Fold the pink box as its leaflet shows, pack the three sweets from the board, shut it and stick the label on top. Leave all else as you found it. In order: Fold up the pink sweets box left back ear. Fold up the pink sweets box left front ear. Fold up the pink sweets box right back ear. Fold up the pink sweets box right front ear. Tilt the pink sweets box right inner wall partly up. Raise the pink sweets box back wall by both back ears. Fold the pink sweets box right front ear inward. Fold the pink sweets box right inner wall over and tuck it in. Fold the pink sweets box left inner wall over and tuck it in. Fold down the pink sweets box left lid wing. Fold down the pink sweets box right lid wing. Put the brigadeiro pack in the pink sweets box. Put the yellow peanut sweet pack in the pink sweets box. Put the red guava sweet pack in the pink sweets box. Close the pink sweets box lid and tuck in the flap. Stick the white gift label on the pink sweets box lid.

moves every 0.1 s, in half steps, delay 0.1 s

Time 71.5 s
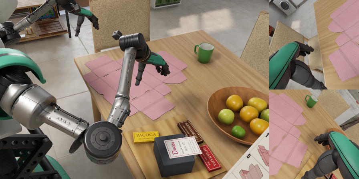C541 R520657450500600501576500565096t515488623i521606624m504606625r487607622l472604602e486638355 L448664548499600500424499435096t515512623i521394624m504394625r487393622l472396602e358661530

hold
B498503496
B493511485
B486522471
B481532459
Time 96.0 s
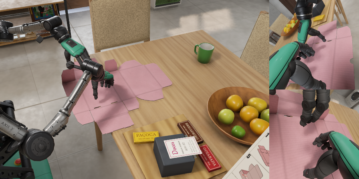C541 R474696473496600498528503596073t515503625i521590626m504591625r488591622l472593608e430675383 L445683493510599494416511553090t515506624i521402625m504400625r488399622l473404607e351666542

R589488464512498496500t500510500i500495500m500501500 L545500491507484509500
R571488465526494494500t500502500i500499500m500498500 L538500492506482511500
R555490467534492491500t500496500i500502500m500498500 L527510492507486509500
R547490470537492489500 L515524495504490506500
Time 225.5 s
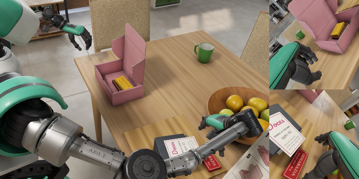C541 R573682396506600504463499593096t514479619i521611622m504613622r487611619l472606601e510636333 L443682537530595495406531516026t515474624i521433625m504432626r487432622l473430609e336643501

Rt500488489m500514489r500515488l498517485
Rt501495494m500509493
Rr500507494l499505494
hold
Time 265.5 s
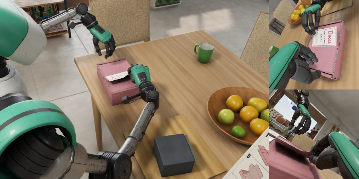C541 R503683488473558576481419555000t515541624i521552625m505553624r488549622l472550609e490676362 L470677515503600498412503547021t515471625i521435625m504434625r487434622l473432609e379648490

R505498511t500509497i499492497 L537506431
R503498510 L546510415
L542510420
L540512423
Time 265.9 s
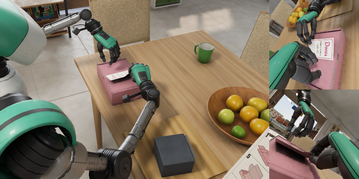C541 R504683489473558576481419555000t514541624i520552625m505553624r488549622l472550609e490675364 L478679500502600499412503547021t515471625i521435625m504434625r487434622l473432609e381651489

L535516429e512514494
L523524457500498497500
L509530484
R500500500 L500532497
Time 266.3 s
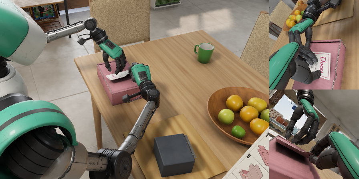C541 R504683489473558576481419555000t514541624i520552625m505553624r488549622l472550609e490675364 L483683491503600499411503546021t515471625i521435625m504434625r487434622l473432609e383653488

L500528500
L500528500
L500524500
Rt501510496i500493497r500499500 L497518500
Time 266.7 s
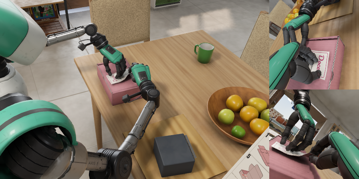C541 R504683489473559576481419555000t514540624i520550625m505554625r488549622l472550609e490675364 L483688491504600499411504546021t515471625i521435625m504435625r487434622l473432609e382655487

hold
Li500499500
Lt500501500m500499501
Rt502512496i499495498 Lr501500499
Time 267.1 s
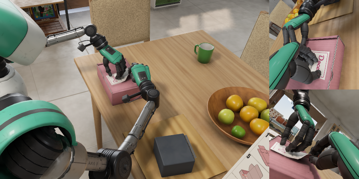C541 R503683489473559576481419555000t514540624i521550624m505554625r488548622l472550609e490675364 L483688491504600499411504546021t515471624i521435625m504435625r487434622l473432609e382656486

hold
hold
L497516500m500498502
R502498501498500499500t502509497i500496498m500497499 L497518500t500502500r499500501
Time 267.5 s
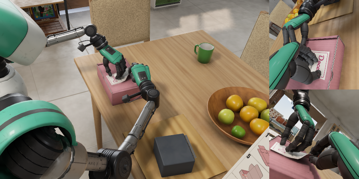C541 R503683489473558576481419555000t514540624i520550624m505554625r488548622l472550609e490675364 L483688491505600499411505546021t515471624i521435625m504435624r488434621l473432609e382656486

R502498504492500497500t501503499i500499499m500499499
R505496506486500495500t500499500i500501500m500501500r500501500l500501500
R507496507483500496500i500502500m500501500r500502500l500502500
R507496507482500494500t499499499i500502500m500502500r500503500l500503500 Lm500497502
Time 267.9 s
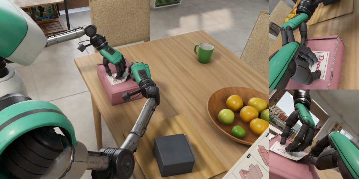C541 R504683490475565572478424561001t516537625i521551624m505555625r488549622l473551609e494673365 L483688491505600499411505546021t515471624i521435625m504435625r487434622l473432609e381656486

R506496509476500493500t498499499i500503500m500503500r500503500l500503500 Li500499501
R504496508471500489500t498497499i500504500m500504500r500504500l500504500e544456504 Lt501502501
R504498508468500490500t497498499e546450508
R504500505465500487500e540448513
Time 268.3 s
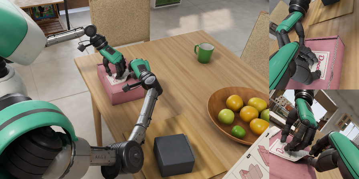C541 R504683491479579558474438574009t516533624i521555624m505558625r488553622l473556609e501665366 L483688491505600499411505546021t515471624i521435626m504435625r487434622l473432609e381656486

R504502505465500487500t496501499 Lt501503501m501497502
R505502506465500487500t496501500
R505502506464500489500 Li500499500m501496502
R508500506465502487500t496502500 Lm500496501
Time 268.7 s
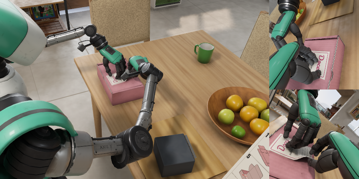C541 R504684491486592537469461587009t515533624i521556624m505559625r488554622l473556609e505655372 L483688491505600499411505546021t515471624i521435626m505435626r487434622l473432609e382656486

R513498499473502490500
R521498491483500493500
R526496487491500496500 L498518499t500505501
R525496486t499500500i500503501r500503500l500503500
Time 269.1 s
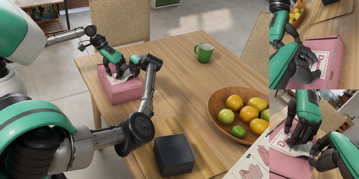C541 R508683489492597524468474591007t512535624i521556624m505559625r488554622l473556609e507649375 L483688491504600499411504546021t515470624i521434626m504434626r487434622l473432609e382656486

R513500492497500500500t502499500i500504501m500501500r500507500l500507500 Li500501500
Rt503499501l500506500 Lt501505501
Lm499498501
Rt501499500i500501500
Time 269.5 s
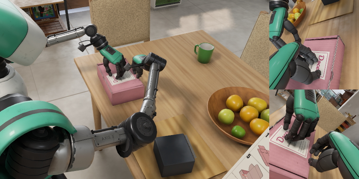C541 R510683488492597523468475592011t514534625i521559625m505560625r488560622l473563609e507649374 L483688491504600499411504546022t515471624i521434626m504434626r487434622l473432609e382656486

R502502501m499500501 Lt501506501i500501499
hold
R512492486t500495500i500506500m500505500r500505500l500505500 L497508500m500499500
R530476455t500489500i500511500m500511500r500509500l500509500 L497494500
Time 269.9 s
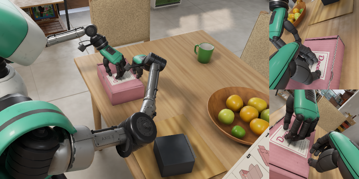C541 R510683487492597523468475591013t515533624i521561625m504561625r488562622l473564609e508649374 L483688491504600499411504546021t515471624i521435625m504434626r487434622l473432609e382656486

R544464431502500501500t500484500i500515500m500513499r500514500l499514500e539498432 L505484503
R540460423508502503500i500512500m500512500r500513500l500512500e538502419 L517476507i500499501m500501500
R530464426517504504500l500508500 L531480512t500497500
R523472433524504507500 L543490516t499496499
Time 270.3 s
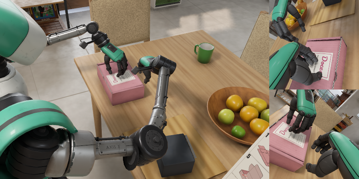C541 R518675473491595529470470590044t515517624i521577625m504576625r488577622l473579609e515650358 L486685492503600499411504546027t516476625i521434626m504434626r487434622l473432609e386655487

R517476441530506509500 L542500517
R512478445532506510500m500501500 L532510513
R504482446534506511500 L519520508t500499500
R497484449534506511500 L509526504
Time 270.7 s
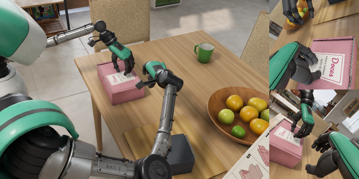C541 R521670463487586549476449583046t515516624i521577625m504577625r488578622l473580609e514658340 L493687495503600498411504546023t515472624i521434626m504434626r487434622l473432609e394655486

R491488454535508510500 L503522502500500500500
R485492462535508510500 L500514500
R487498474526506509500
R494502488
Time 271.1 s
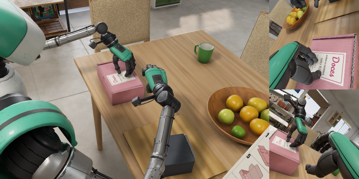C541 R518668455485572568484431570046t515516624i521577625m504577625r488578622l473580609e508666328 L494688495503600499411503546022t515472624i521434626m504434626r487434622l473432609e394655486

R498500499503500502500
hold
Lm500501500
hold
R503502502 Lm501501499
R502504504
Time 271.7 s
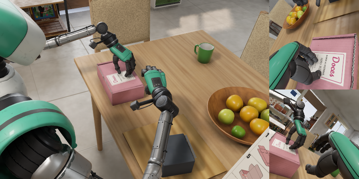C541 R518668455485571569484429569046t515516624i521577625m504577625r488578622l473580609e507667327 L494688495503600499411503546022t515472624i521434626m504435626r487434622l473432609e394655486

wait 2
Lm499499501
hold
L500506500t499503501i500497500m500496501r500497500l500497500
L495472507t499510501i500492500m500491500r500491500l500492500
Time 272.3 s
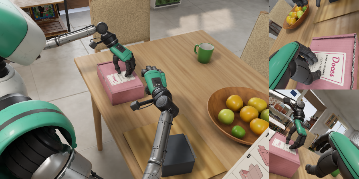C541 R518668455484571569484429569046t515516624i521577625m504577625r488578622l473580609e507667327 L494688495503600499411503546022t515472624i521434626m504434626r487434622l473432609e394655486

L488432516498502496500t499518501i500487500m500486500r500486500l500487500
L469416540496504492500t500519500i500484500m500485500r500485500l500485500
L447432558494506491500t501514499i500486499m500487499r500487500l500489501
L432454575496506492500t501507499
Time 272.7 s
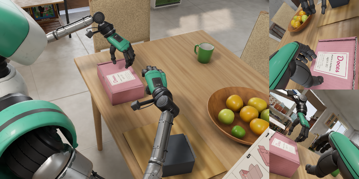C541 R518668455484571569484429569046t515516624i521577625m504577625r488578622l473580609e507667327 L490676500506600497412507548056t514490625i521418626m504418626r487418622l473416609e393652488

R500500500 L429468580496506492500m500496500
L427480583496506495500i500499500l500498499e466476513
L427486583495504497500
L425488582498504496500
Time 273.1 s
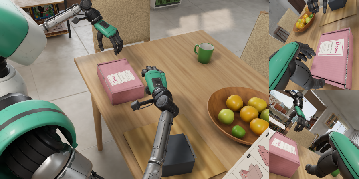C541 R518668455484571569485429569046t515516624i521577625m504577625r488578622l473580609e507667327 L473670519511599493415513551067t515494624i521413625m504412625r487413622l473413610e384646491

L426492580498504496500t500499500
L425496582498504496500
L430498575497502498500
L454498548
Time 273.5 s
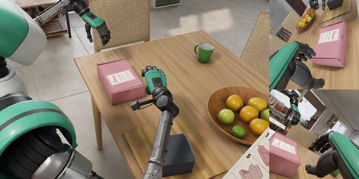C541 R518668455484571569484429569046t515516624i521577625m504577625r488578622l473580609e507667327 L458668535515598491417518553066t515494624i521413625m504412626r487413622l473414610e382642492

R500500500
hold
hold
hold
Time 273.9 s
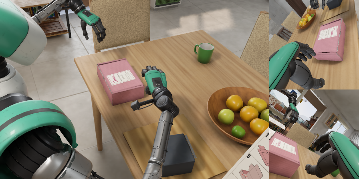C541 R518668455484571569484429569046t515516624i521577625m504577625r488578622l473580609e507667327 L456668537515598491417517553066t515494624i521413625m504413626r487413622l473414610e383642492

hold
hold
hold
hold
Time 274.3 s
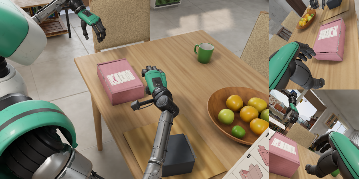C541 R518668455484571569484429569046t515516624i521577625m504577625r488578622l473580609e507667327 L456668537514599491417517553066t515494624i521413625m504413626r487413622l473414610e383642492

hold
hold
hold
hold
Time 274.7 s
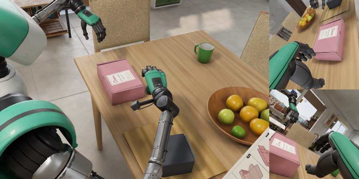C541 R518668455484571569484429569046t515516624i521577625m504577625r488578622l473580609e507667327 L456668537514599491417517553066t515494624i521413625m504413626r487413622l473414610e383642492

done
